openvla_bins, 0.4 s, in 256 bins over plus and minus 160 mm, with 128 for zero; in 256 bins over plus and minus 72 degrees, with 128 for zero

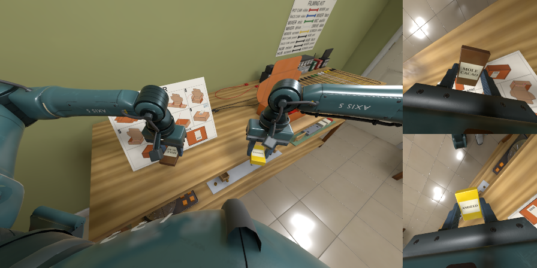R 188 64 449, 0 72 69, -98 -15 15, 44. L -100 57 458, 2 59 81, -98 -15 14, 51. Base. Head 12 44. Camera 506, 0 -72 -70

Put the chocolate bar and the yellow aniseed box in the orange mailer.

128 128 128 128 128 128 82 128 128 128 128 128 128 99 142 92 132 128 128
